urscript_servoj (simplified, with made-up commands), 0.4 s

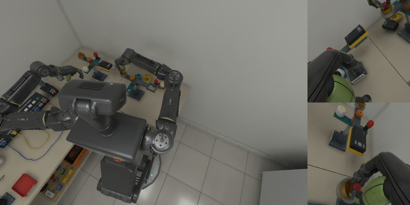R joints 94 0 -88 75 84 -57 15, 489 179 258, 1 0 -100, 46 89 0, 8, tips 16 33 124, 24 54 126, 5 58 125, -10 43 56, -22 42 51. L joints 83 114 -67 130 102 -63 3, 308 409 297, 1 -1 -100, -97 26 -1, 45, tips 15 -16 124, 24 -77 125, 6 -77 125, -10 -40 66, -22 -39 59. Torso joints 453. Base. Camera -96 -225 1017, 46 14 -88, 27 -96 -1
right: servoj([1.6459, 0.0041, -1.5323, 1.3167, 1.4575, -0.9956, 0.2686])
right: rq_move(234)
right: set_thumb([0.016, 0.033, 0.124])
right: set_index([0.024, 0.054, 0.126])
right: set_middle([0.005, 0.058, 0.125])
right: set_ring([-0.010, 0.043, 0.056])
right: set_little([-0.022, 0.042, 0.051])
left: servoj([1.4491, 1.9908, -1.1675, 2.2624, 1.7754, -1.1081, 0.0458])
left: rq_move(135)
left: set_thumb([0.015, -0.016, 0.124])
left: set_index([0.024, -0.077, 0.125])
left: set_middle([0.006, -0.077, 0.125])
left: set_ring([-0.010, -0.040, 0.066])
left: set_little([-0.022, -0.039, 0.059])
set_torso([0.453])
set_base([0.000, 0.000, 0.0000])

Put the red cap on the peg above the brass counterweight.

right: rq_move(213)
right: set_thumb([0.016, 0.028, 0.124])
right: set_index([0.024, 0.059, 0.126])
right: set_middle([0.005, 0.062, 0.125])
left: rq_move(134)
left: set_thumb([0.015, -0.017, 0.124])
left: set_index([0.023, -0.077, 0.125])
left: set_little([-0.021, -0.039, 0.059])
set_base([0.000, 0.000, -0.0002])
